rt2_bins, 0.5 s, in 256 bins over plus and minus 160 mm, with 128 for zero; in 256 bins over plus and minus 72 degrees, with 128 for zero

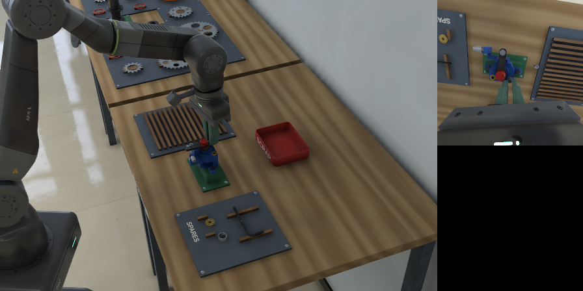R 515 217 83, 0 -1 -100, -60 80 -1, 9. Base. Camera 662 -853 941, -9 77 -63, 100 8 -5

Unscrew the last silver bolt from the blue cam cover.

0 122 130 128 128 128 234 254 128 128 128
